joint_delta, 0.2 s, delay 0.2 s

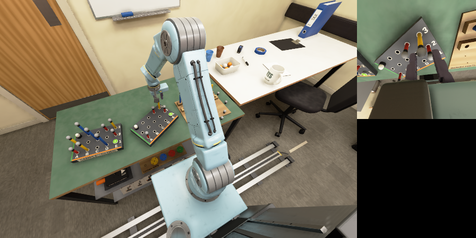R joints 4 36 12 104 -23 47 1, 568 36 124, 1 0 -100, 0 -100 0, 30. Torso joints 480. Camera 6 153 697, 52 -25 -81, -43 -90 0

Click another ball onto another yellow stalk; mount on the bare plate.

R574471528495485548360500
